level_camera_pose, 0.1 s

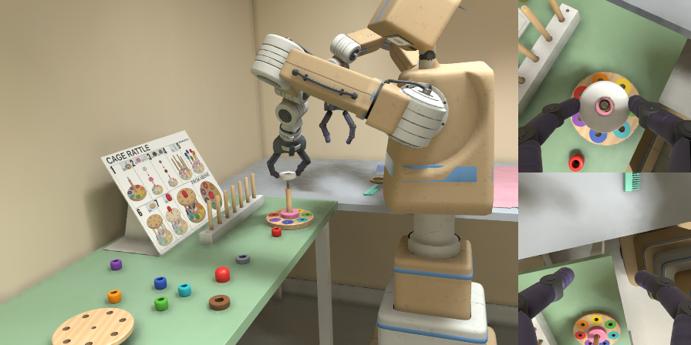R 247 294 1564, 0 100 0, 79 0 -61, 60, tips 0 -38 146, 0 38 146. L 60 341 1338, -6 85 52, 99 0 13, 44, tips 0 30 145, 0 -30 146. Base. Camera 495, -2 24 97, 100 7 0
R562573641500600500579500439060t500500500i500500500 L515585584494585552599500513044t500500500i500500500 B500500500

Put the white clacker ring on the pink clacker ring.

L515586585494585552599500513030t500489497i500515496
